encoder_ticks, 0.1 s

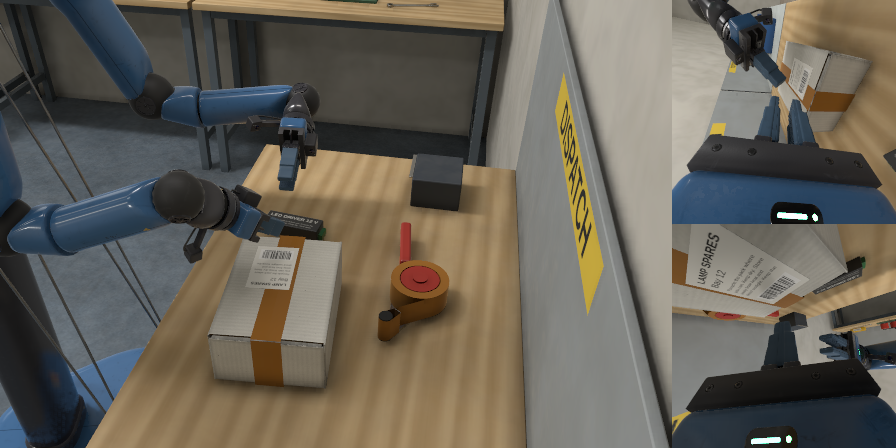R joints 12 -9 122 38 -80 -48, 488 -165 170, 58 50 -64, -65 76 0, 0. L joints -6 18 78 75 -95 5, 510 -44 189, -16 -95 -27, 4 27 -96, 16. Torso joints 773. Base. Camera 542 -1067 837, 5 80 -59, 100 -6 0
2187,1941,3441,2484,1140,1499,0,1982,2255,2933,2899,965,2105,16,773,0,0,2048

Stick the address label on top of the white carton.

2195,1928,3478,2486,1116,1507,40,1989,2235,2984,2903,950,2133,56,773,0,0,2048
